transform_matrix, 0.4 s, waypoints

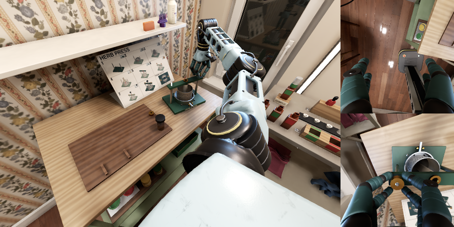R 339 -711 166, 0 0 -100, 45 89 0, 18, tips 19 -17 131, 19 17 131, -19 17 131, -19 -17 131. L 387 239 246, 0 0 -100, 0 -100 0, 112, tips 19 66 131, 19 -66 131, -19 -66 131, -19 66 131. Base. Head -56 47. Camera 97 -68 549, 38 -57 -73, -83 -56 0
right matrix: -0.894 0.448 -0.001 0.339 0.448 0.894 0.001 -0.711 0.001 0.000 -1.000 0.166; gripper: 0.018; thumb: 0.019 -0.017 0.131; index: 0.019 0.017 0.131; middle: -0.019 0.017 0.131; ring: -0.019 -0.017 0.131
left matrix: 1.000 0.000 -0.002 0.387 0.000 -1.000 0.002 0.239 -0.002 -0.002 -1.000 0.246; gripper: 0.112; thumb: 0.019 0.066 0.131; index: 0.019 -0.066 0.131; middle: -0.019 -0.066 0.131; ring: -0.019 0.066 0.131
base: 0.000 0.000 0.000
head: -0.975 0.812

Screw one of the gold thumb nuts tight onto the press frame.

right matrix: -0.779 -0.627 0.003 0.339 -0.627 0.779 -0.003 -0.711 -0.001 -0.005 -1.000 0.166; thumb: 0.018 -0.018 0.131
left matrix: 1.000 0.000 -0.001 0.387 0.000 -1.000 0.001 0.239 -0.001 -0.001 -1.000 0.246
